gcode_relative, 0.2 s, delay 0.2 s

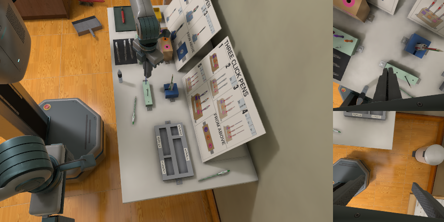R 346 -534 287, 0 0 -100, 0 -100 0, 128. L 583 -28 87, 0 0 -100, 62 -79 0, 2. Camera 528 -656 922, 12 46 -88, 99 -11 8

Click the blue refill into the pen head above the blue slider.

T2 G91 G1 X9.2 Y-6.7 Z19.7 A-0.1 B0.0 C-2.3 S0.0
